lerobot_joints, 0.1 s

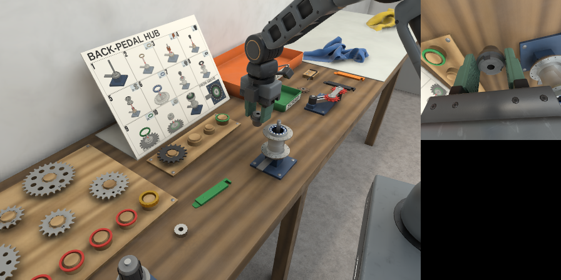R joints 26 34 98 0 47 -100, 491 -208 84, 0 0 -100, -96 28 0, 40. Torso joints 512. Camera 256 519 548, 38 -71 -59, -89 -46 -2
{"j1.pos": 25.8, "j2.pos": 34.4, "j3.pos": 98.2, "j4.pos": 0.2, "j5.pos": 47.4, "j6.pos": -99.9, "grip.pos": 43, "t1.pos": 512.1}

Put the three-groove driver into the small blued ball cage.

{"j1.pos": 24.1, "j2.pos": 25.3, "j3.pos": 103.4, "j4.pos": 0.2, "j5.pos": 51.3, "j6.pos": -97.3, "grip.pos": 37, "t1.pos": 512.1}
